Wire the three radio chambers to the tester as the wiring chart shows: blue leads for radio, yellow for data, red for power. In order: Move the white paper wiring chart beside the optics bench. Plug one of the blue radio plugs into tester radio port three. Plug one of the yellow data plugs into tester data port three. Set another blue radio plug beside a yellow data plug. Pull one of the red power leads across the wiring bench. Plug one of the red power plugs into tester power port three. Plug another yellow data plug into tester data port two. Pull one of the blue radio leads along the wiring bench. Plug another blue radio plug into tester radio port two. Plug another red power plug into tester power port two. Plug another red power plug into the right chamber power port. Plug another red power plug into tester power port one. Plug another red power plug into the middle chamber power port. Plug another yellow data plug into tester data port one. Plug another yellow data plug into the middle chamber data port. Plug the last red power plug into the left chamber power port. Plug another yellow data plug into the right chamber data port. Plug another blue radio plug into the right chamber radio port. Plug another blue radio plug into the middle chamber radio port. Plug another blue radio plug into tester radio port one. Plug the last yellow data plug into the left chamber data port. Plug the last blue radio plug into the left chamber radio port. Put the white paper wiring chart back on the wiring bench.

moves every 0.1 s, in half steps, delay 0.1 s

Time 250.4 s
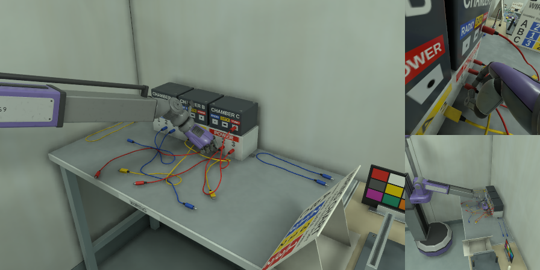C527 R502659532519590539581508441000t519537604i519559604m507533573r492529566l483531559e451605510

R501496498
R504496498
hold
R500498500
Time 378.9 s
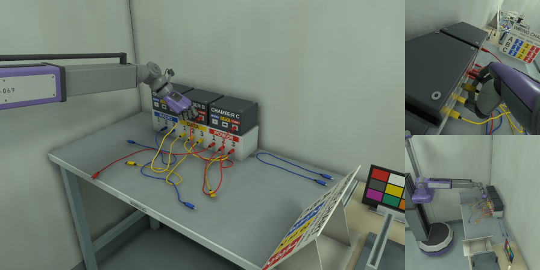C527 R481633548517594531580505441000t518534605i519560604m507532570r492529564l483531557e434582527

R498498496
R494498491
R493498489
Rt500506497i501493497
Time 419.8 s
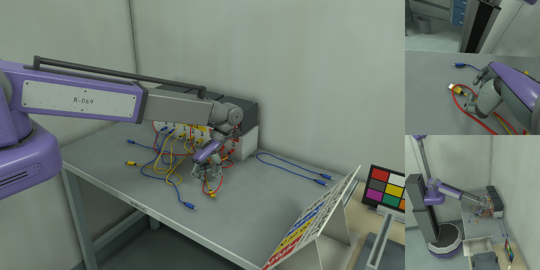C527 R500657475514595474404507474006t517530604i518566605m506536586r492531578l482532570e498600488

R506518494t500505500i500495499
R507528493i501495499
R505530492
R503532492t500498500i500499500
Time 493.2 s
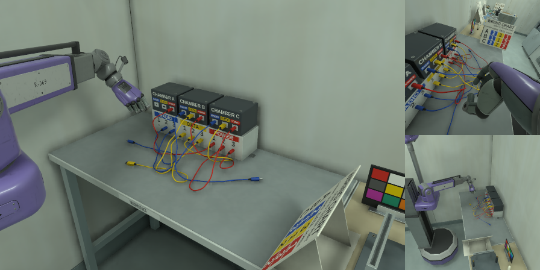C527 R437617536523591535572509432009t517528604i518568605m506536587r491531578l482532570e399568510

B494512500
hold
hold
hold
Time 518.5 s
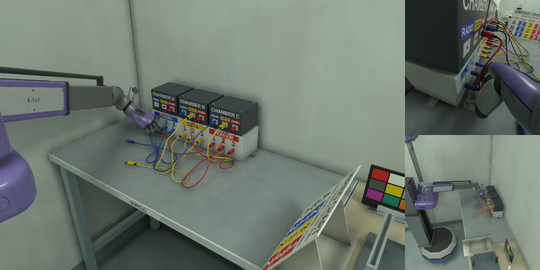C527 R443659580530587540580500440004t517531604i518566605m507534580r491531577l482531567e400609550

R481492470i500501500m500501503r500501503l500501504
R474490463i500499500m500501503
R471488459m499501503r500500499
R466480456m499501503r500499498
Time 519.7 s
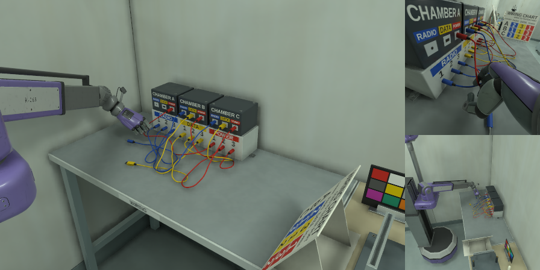C527 R434655567530587540580500440008t518528604i518567606m507536586r491531579l482532571e392604538

R506498494t499491502i499510500
R507498493t499490503i499510500
R509498494t498489505i498510505
R507498493t498489509i498510510
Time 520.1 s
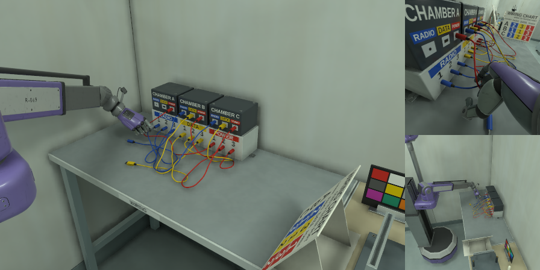C527 R435655566530587540580500440027t516516607i516579607m507536586r491531579l482532571e393604537

R506498494t499490512i499510514
R506498494t499493511i500506511
R505494496t501496506i501501505
R503490495t502498503i500502501
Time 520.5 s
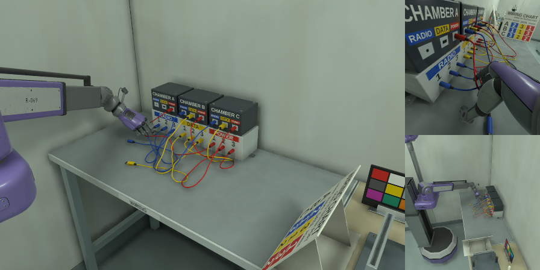C527 R436655566530587540580500440042t515505621i515589622m507536586r491531579l482532571e394604536

R500484496t502498501i500502500
R499478494
R493466493t499499500
R488456488t498500500
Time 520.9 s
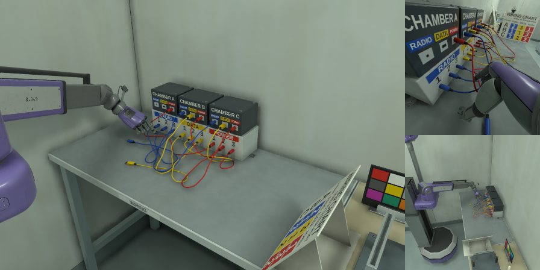C527 R436651565530587540580500440045t516504622i515591622m507536586r491531579l482532571e394601536

R480448483
R476446478
R473450476
R475462475
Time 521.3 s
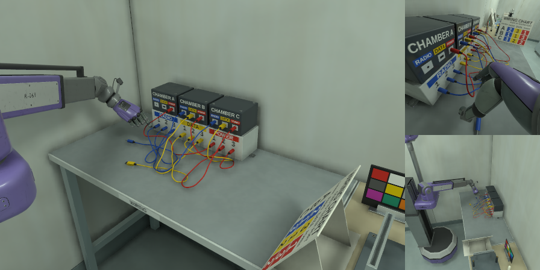C527 R431641562530587540580500440045t515504622i515591622m507536586r491531579l482532571e390592532

R484480483
R494490491
hold
hold
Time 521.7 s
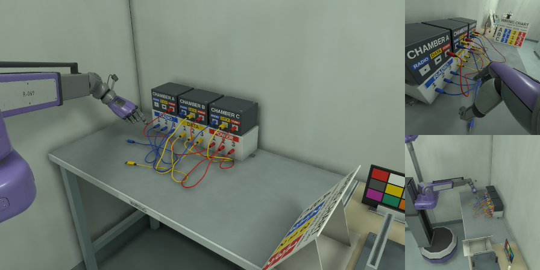C527 R429639560530587540580500440045t515504622i515591622m507536586r491531579l482532571e388590530

hold
R498496487499486502500t500502497i500497497
R495496474499470502500t500507489i500493491
R497496456498450503500t501510486i501491486
R499498445500436504500t501510488i501491486
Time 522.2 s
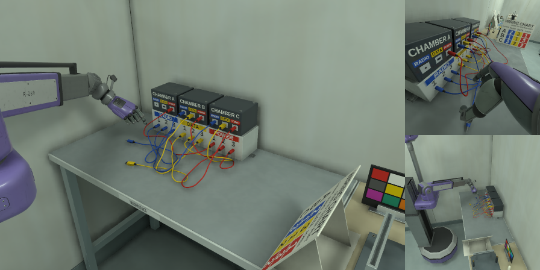C527 R428639556521588543589501454033t516511612i515583614m507536586r491531579l482532571e389589520

R507500439499428506500t501510493i502491492
R513506437499426506500t501510496i501490497
R519510439497424505500t501510498i501491499
R523514436495424504500t501504498
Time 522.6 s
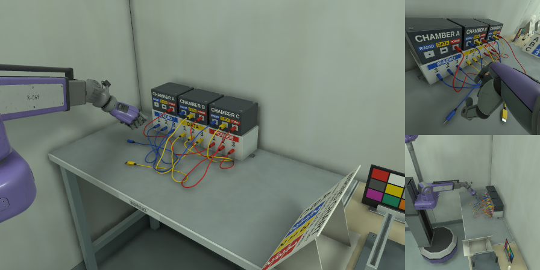C527 R429640546499589546600504495017t517522605i517573606m507536586r491531579l482532571e399588495

R524516438496426502500t500502499i501495499
R526516439496428502500t500501500
R526518439497430501500t500502500i500497500
R525520440497432501500t500503500
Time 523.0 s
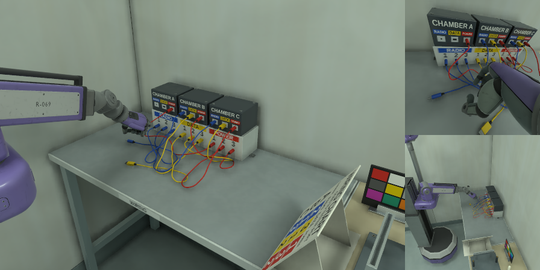C527 R432643534477590537590506542010t517527604i518567605m507536586r491531579l482532571e413589478

R521526435498432499500t500503498i500495498m500500499r500500498l500500499
R517530431499430497500t501500500i500500499m500500501r500500499l500501500
R509532433500432496500t500501500i500501500l500500501
R502536443500440496500t500500501l500500501
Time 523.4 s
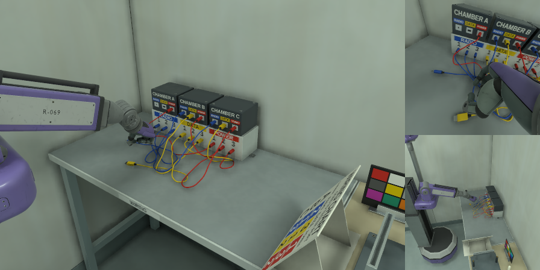C527 R435649521465591522563506578007t518529603i518565604m507536586r491532578l482532570e427593466

R497534458502452497500
R495530474502464497500
R496520488501478498500
R497512493500488500500
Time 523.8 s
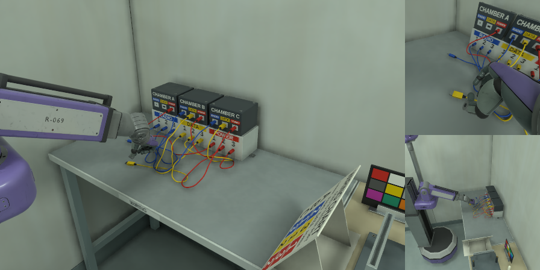C527 R434655514463592512537503593007t517529604i518566605m507536587r491532579l482532570e432598463

R499506497500494500500
R499502497
hold
hold
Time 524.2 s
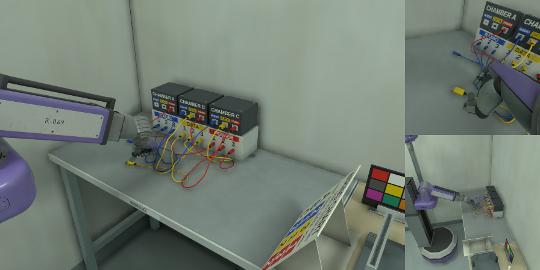C527 R434656513462592510533503594007t517529604i518566605m507536587r491532579l482532570e433599463

hold
R484518507499494502500
R471536513497488501500
R469544512
R480536506500496500500
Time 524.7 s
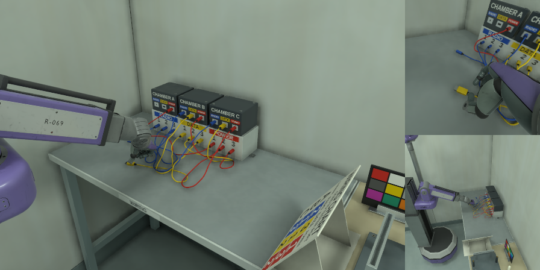C527 R430661515462592507529504596007t517529604i518566605m507536587r491532579l482532570e431604466

R490532501
R497526501t500502500i500499500
R499518497t500505500i500495500
R501510498
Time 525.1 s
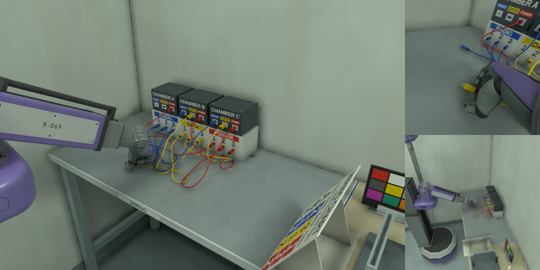C527 R429667516461592508528504596004t518531604i518564604m507536587r491532579l482532570e431608467

Ri500496500
R499506497t500499500i500501501
Rt500501499i500498500m500500498r500499498l501500499
Rt500505497i501495498m500498496r500499496l501499496
Rt500507497i501492497m500498496l502499496
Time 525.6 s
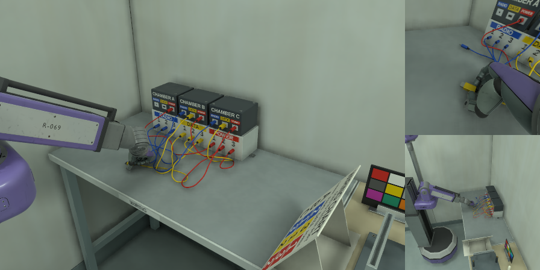C527 R429667516462592508528504596001t518533603i519561603m507536586r491531578l482532570e431609467

Rm500498496r500499496l502499496
Rt500508497i501492497m500498496r500499496l502500496
R501502498m500498496r500499496l501499496
R501498498t500507497m500499496r500499496l501499496
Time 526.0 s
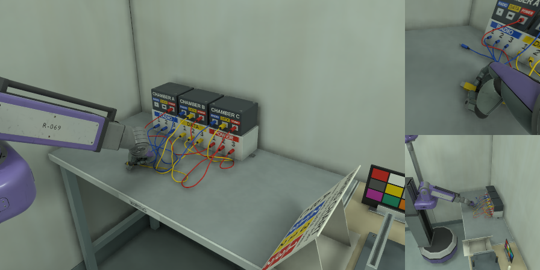C527 R428667515461592508528504596000t518535603i519560603m507533580r491530573l484531563e431608467

R501490498m500499496r500499496l500499496
R501482498m500499496r500499496
R501476498t500506497i501493497m500499496r500499496
R499470497t500503498i501496498m500499496r500500496l500501499
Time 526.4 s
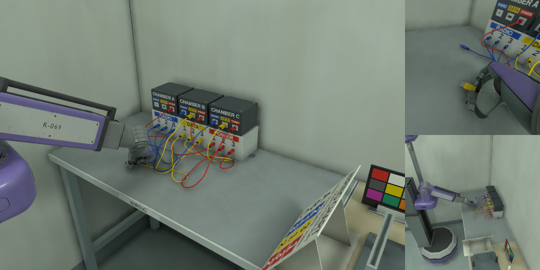C527 R429665515462592507528504596000t518535604i519560604m507532576r492529569l484530559e431606467

R498466499t500502498m500500497r500500496
R500468500i501496498m500501498
R501476498
R501486498r500501498l501500502
